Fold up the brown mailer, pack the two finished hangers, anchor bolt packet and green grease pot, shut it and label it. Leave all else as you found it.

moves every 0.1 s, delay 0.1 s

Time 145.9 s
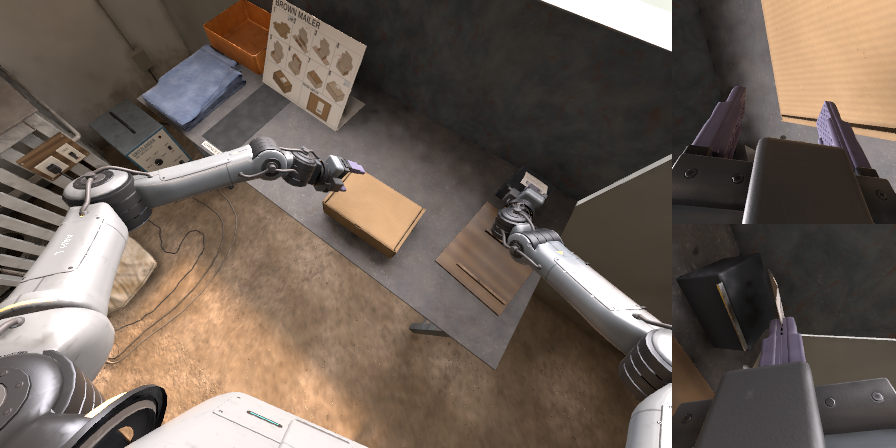C569 R644667343567534566524406524000e613596235 L514669353564571530436570470071e403602302

R451498483500498500500e505493497
R450500483500498500500
R450500484500498500500
R449501483500498500500
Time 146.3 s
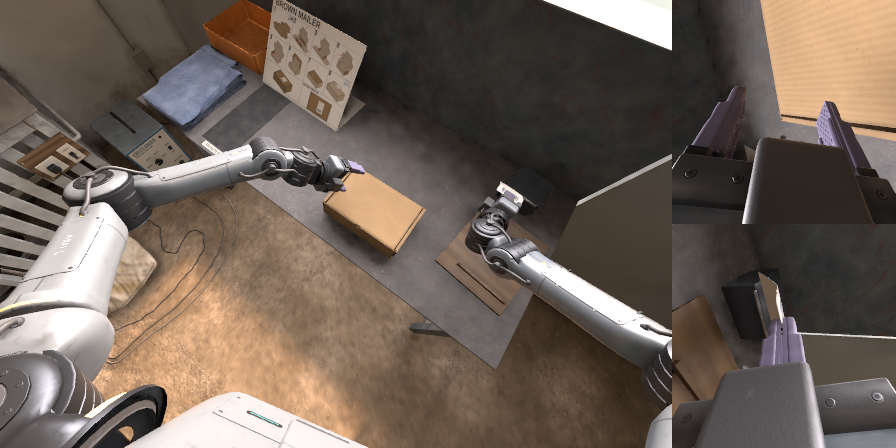C569 R622665336565535568524406525000e617593232 L514669353564571530436570470071e403602302

R450500483500498500500
R450499484501498500500
R450500484501498500500
R450500484500498500500
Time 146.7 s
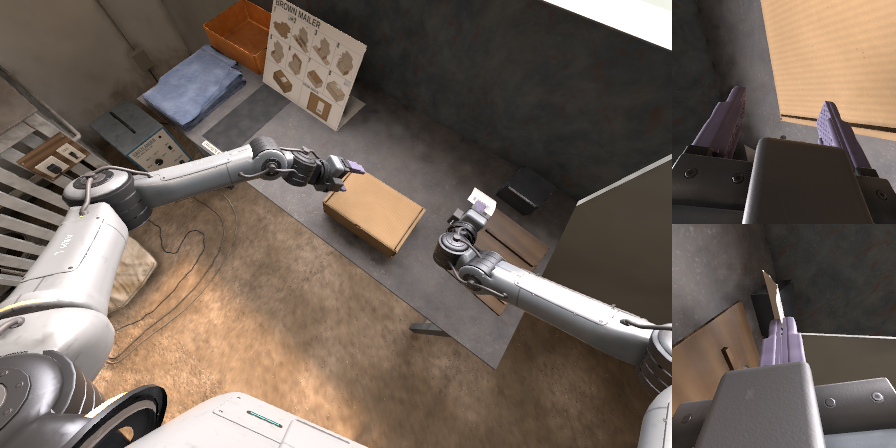C569 R600665328563534570523406525000e614592237 L514669353564571530436570470071e403602302

R450500483500498499500
R450499483500498499500
R450499483500498500500
R450499483500498500500
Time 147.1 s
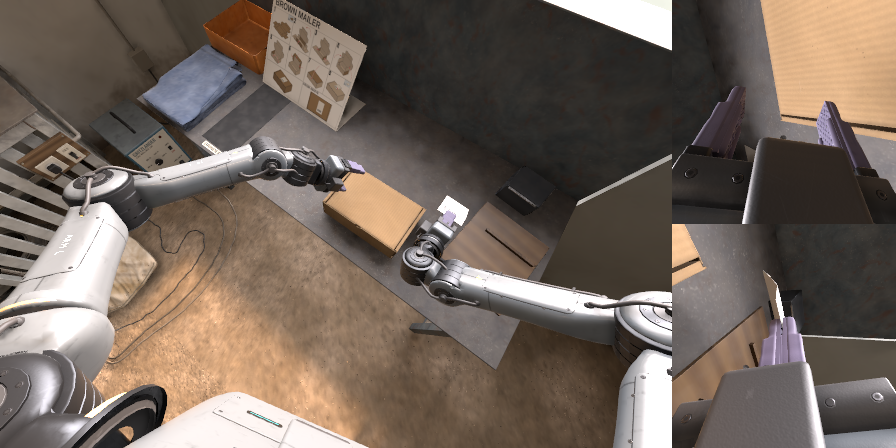C569 R578665321560534572522406526000e606590246 L514669353564571530436570470071e403602302

R450500484500498500500
R450500486500498500500
R450501490500498500500 L500502500
R451504501 L501509499
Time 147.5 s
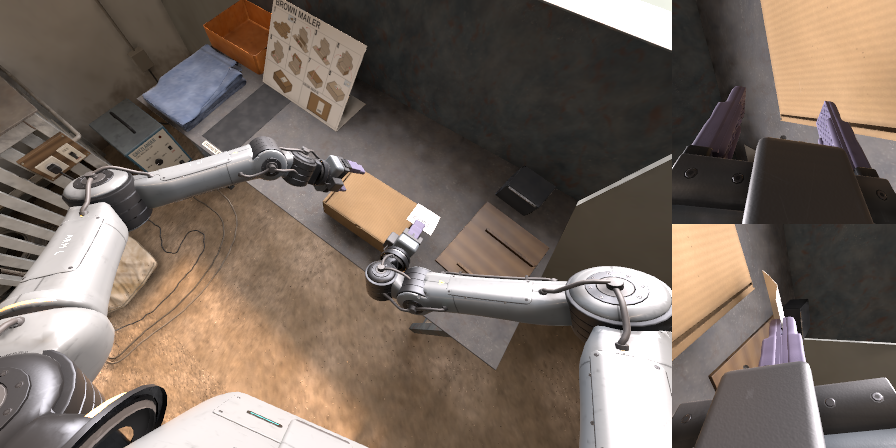C569 R555664314558534574521406527000e595592255 L514669353564571530436570470071e403602302

R454507512500499500500 L501518499
R459508522 L501521499
R463509528 L501518499
R464510531 L501514499
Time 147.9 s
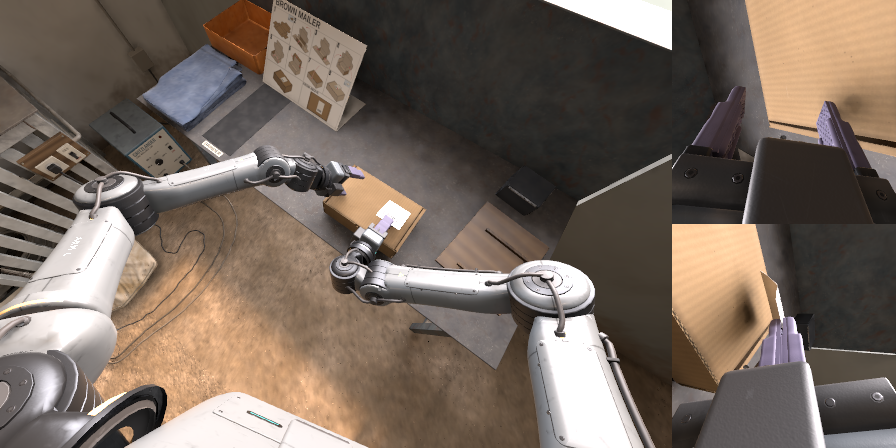C569 R536668321557534575520406527000e580601260 L515676353564571530436570470071e404605301

R467509529 L500511500
R480506518
R494502506 L500505500
hold
